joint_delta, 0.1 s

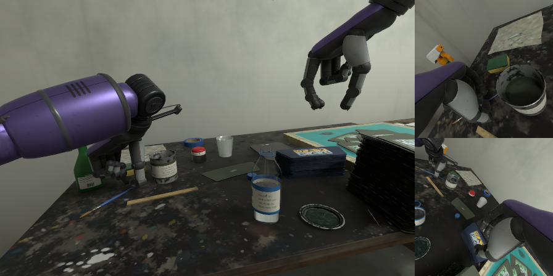R joints 71 6 -60 35 85 -65 -54, 969 -61 263, -1 -1 -100, 31 95 -1, 50, tips 26 44 218, 41 120 220, 11 120 219, -17 70 116, -37 68 105. L joints 12 8 -11 91 -27 -109 97, 632 487 19, -1 0 -100, 10 -100 0, 6, tips 29 -59 196, 35 -106 198, 6 -76 130, -18 -71 115, -38 -68 104. Torso joints 656. Camera 261 -113 338, 79 56 -26, 56 -82 -6

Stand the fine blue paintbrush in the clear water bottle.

R501499500505500498500501t500500500i500500501m500500500r500500500l500500500 L515498501473503518507500t500500500i500500500m500500500r500500501l500500500
